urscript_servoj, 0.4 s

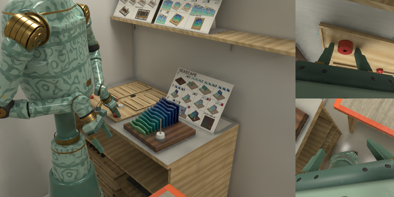R joints -30 7 -25 121 0 -76 50, 249 -142 1034, 49 -1 -87, -1 -100 0, 110. L joints -9 50 -63 98 7 -73 -32, 162 360 908, 31 33 -89, -74 67 -1, 53. Torso joints 641. Base. Camera 578 -1115 1707, -13 90 -41, 99 15 1
servoj([-0.5265, 0.1177, -0.4418, 2.1118, 0.0046, -1.3258, 0.8719]) # right
rq_move(0) # right
servoj([-0.1547, 0.8767, -1.1065, 1.7099, 0.1188, -1.2785, -0.5639]) # left
rq_move(131) # left
set_torso([0.641])
set_base([0.000, 0.000, 0.0000])

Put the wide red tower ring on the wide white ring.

servoj([-0.5264, 0.1172, -0.4422, 2.1114, 0.0033, -1.3259, 0.8722]) # right
servoj([-0.1520, 0.8716, -1.1086, 1.6982, 0.1145, -1.2695, -0.5654]) # left
rq_move(224) # left
set_base([0.000, 0.000, 0.0001])
